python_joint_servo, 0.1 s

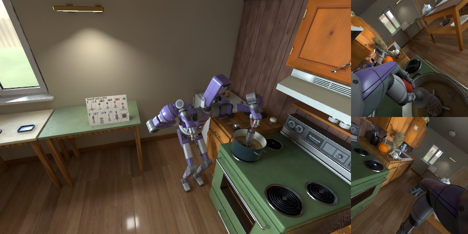R joints 108 86 -17 133 96 -101 45, 359 -307 313, 17 0 -99, 99 0 17, 96, tips 15 -12 123, 21 106 124, 4 106 125, -13 107 122. L joints 128 60 -49 124 87 -102 45, 439 206 293, 6 4 -100, -97 26 -5, 7, tips 14 -32 124, 24 -54 125, 6 -53 125, -11 -43 56. Torso joints 355. Base. Camera 1143 -817 1039, -76 37 -53, 43 90 2
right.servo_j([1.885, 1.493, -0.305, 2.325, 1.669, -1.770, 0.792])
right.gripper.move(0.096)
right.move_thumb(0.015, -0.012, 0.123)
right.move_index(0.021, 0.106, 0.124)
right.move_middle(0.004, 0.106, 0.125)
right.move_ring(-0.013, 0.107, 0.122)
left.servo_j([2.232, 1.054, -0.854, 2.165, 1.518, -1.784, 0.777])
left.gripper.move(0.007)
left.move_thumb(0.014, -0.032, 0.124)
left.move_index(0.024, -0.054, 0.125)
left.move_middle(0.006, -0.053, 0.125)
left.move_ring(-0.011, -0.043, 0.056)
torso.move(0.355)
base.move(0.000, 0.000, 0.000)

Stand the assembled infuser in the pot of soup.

right.servo_j([1.884, 1.499, -0.304, 2.326, 1.672, -1.765, 0.791])
left.servo_j([2.169, 1.095, -0.865, 2.236, 1.484, -1.731, 0.800])
left.gripper.move(0.000)
left.move_thumb(0.014, -0.045, 0.120)
left.move_index(0.022, -0.048, 0.123)
left.move_middle(0.005, -0.042, 0.118)
